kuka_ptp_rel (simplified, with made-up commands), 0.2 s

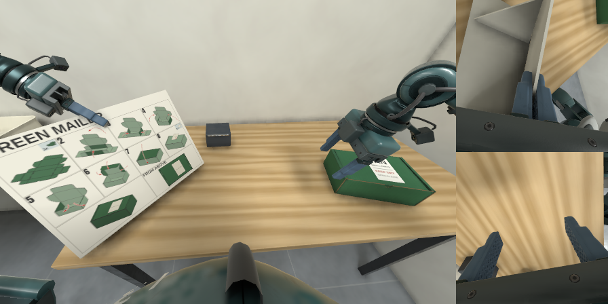R joints 131 64 -121 117 -71 73 -44, 423 -247 200, 17 21 -96, -98 -1 -18, 80. L joints 105 78 -86 87 129 -89 -10, 450 368 275, 17 -64 -75, -48 -72 50, 3. Torso joints 316. Base. Head 4 40. Camera 114 6 473, 76 5 -65, 7 -100 0

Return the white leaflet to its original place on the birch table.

L: PTP_REL {A1 2.57, A2 -2.31, A3 -3.80, A4 -1.17, A5 2.65, A6 -2.91, A7 -5.74}
L: GRIP(0.1)
